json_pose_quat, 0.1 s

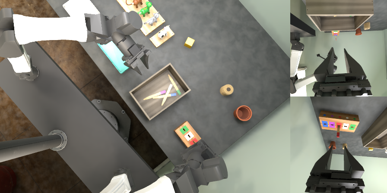R 334 -401 996, 54 -4 -84, 7 100 0, 34. L 409 -50 1011, 1 -87 -49, 100 2 -2, 32. Camera 277 -196 1814, 8 8 -99, 73 -68 1
{"right": {"position": [0.334, -0.401, 0.996], "rotation": [0.279, 0.035, 0.959, -0.011], "gripper": 0.034}, "left": {"position": [0.409, -0.050, 1.011], "rotation": [0.355, 0.600, 0.619, -0.362], "gripper": 0.032}}

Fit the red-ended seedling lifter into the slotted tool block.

{"done": true}
